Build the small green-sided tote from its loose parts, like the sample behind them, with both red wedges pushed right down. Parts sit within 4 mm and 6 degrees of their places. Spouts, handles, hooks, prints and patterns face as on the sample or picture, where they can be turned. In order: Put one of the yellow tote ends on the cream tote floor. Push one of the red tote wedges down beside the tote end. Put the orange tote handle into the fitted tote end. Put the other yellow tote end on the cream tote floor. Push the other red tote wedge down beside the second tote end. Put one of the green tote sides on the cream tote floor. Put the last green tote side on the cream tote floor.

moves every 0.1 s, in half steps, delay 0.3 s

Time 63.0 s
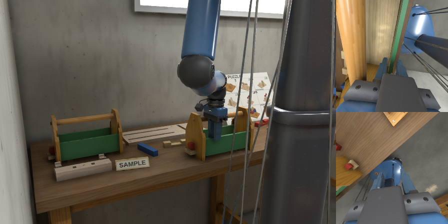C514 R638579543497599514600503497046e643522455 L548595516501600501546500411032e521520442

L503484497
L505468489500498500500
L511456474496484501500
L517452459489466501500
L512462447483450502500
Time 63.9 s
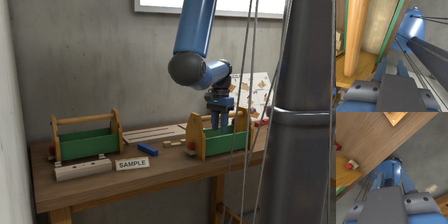C514 R638579543497599514600503497046e643522455 L551583504501600490574493433032e514517439

L453506437500438521500
L451506437504440522500
L453506435507442521500
L460506443507448519500
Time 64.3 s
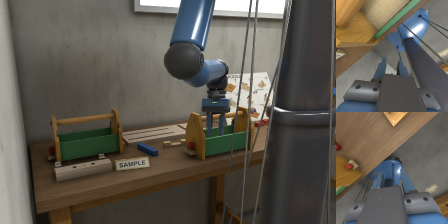C514 R638579543497599514600503497046e643522455 L542584490496599484597500476032e511510429

L467504454506458514500
L475502468506470510500
L484502481502480507500
L494500490501490504500
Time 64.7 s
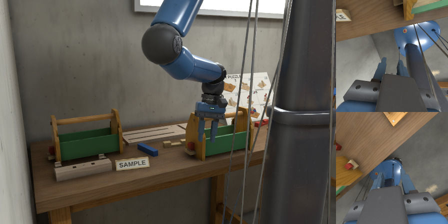C514 R638579543497599514600503497046e643522455 L533585477488598486598514515032e493500427

hold
hold
L500500500
hold
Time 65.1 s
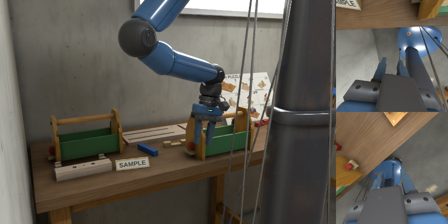C514 R638579543497599514600503497046e643522455 L531585475486598486595517524032e482498435

hold
hold
hold
hold
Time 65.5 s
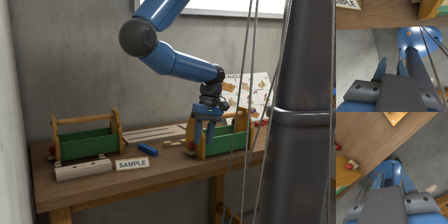C514 R638579543497599514600503497046e643522455 L531585475486598486595517524032e484498433

hold
hold
hold
hold
hold
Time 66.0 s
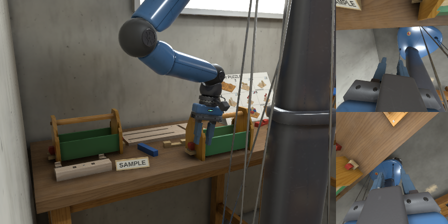C514 R638579543497599514600503497046e643522455 L531585475486598486595517524032e484498433

hold
hold
hold
hold
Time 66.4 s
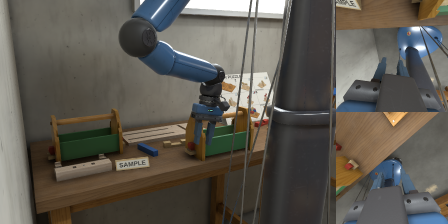C514 R638579543497599514600503497046e643522455 L531585475486598486595517524032e484498433

hold
hold
hold
hold
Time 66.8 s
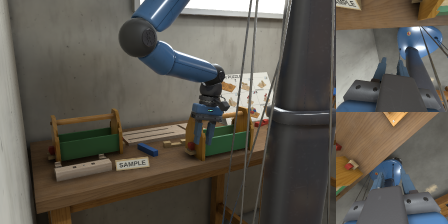C514 R638579543497599514600503497046e643522455 L531585475486598486595517524032e484498433

done
